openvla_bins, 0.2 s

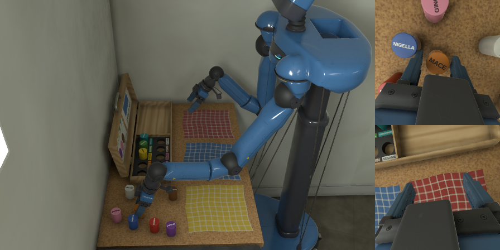R 17 -107 2129, -57 67 48, -3 -60 80, 94. L -201 345 1680, -38 74 55, -2 -60 80, 54. Base. Camera 2154, 1 -80 -60

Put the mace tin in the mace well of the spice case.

128 128 128 128 128 128 255 128 128 128 128 128 128 136 128 128 128
